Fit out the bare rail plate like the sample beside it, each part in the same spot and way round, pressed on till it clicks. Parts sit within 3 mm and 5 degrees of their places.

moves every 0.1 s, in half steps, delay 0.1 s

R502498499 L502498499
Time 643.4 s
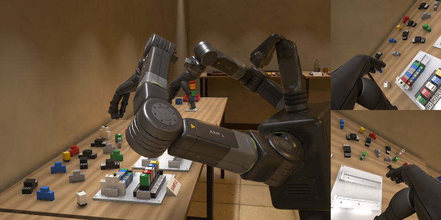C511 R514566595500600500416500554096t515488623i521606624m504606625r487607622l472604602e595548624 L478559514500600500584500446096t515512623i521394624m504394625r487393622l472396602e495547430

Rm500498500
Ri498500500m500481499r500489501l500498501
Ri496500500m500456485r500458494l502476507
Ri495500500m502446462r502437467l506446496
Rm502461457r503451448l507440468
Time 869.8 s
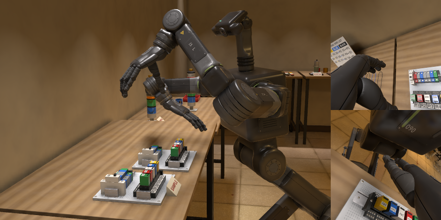C511 R516598615500600500598500478024t561598579i524634607m504641613r483635606l459620588e489562691 L485542521500600500597500525096t515512623i521394624m504394625r487393622l472396602e548545483

Rt475462506i495424512m502414465r506409476l515427498
Rt468460494i499453500m503450450r506433451l515433469
Rt477471492r503475459l504462461
Rt489486495i500496499l505491476
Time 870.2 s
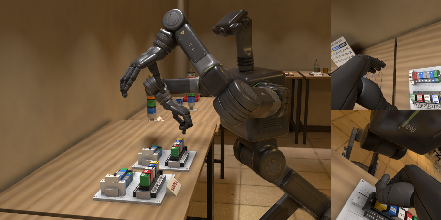C511 R516598615500600500598500478000t531555585i517550625m506545580r490541578l473541577e489562691 L485542521500600500597500525096t515512623i521394624m504394625r487393622l472396602e548545483

Rt492495497i500499500r500499494l504499493
R503502501t497498498i501497499r500500495l502500495
R503524501l501501496
R503546501t499499499i500499500
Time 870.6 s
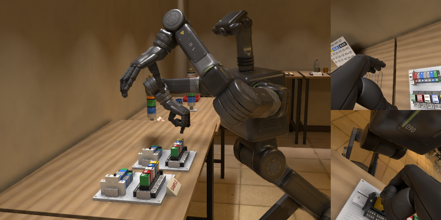C511 R516599614500600500598500478000t522545581i517548625m506543575r490540567l478538561e489563691 L485542521500600500597500525096t515512623i521394624m504394625r487393622l472396602e548545483

R501558502
R501556502
R503544501
R502532499e502510499
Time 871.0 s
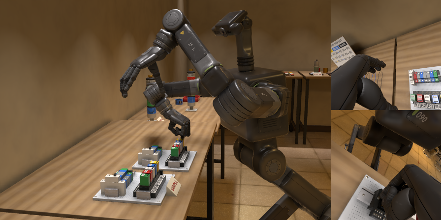C511 R516611615500600500598500478000t521544580i517547624m506543575r490540566l478539560e490569692 L484542521500600500597500525096t515512623i521394624m504394625r487393622l472396602e548545483

R502528499
R498532501m501500502
R494532502503500501500m501500505
R493530503m500499506
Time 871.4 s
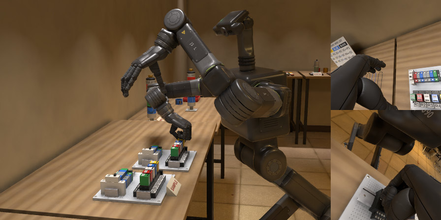C511 R517612614501600499598499479000t521544580i518545624m506544569r490540566l478539560e491569692 L485541521500600500597500525096t515512623i521394624m504394625r487393622l472396602e548545483

R496500501500500500500
Rm500499507 L496500501
Ri500503501m500500506
Ri500501500m500501505
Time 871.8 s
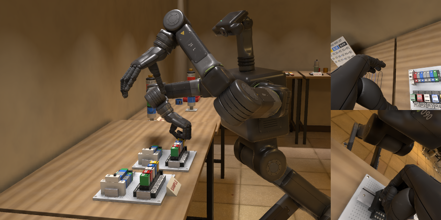C511 R517611614501600498598498479000t521544580i517547624m506542573r490540566l478539560e491569692 L484542521500600500597500525096t515512623i521394624m504394625r487393622l472396602e548545483

L503496501
Rm500502505
R500502500
R501500502
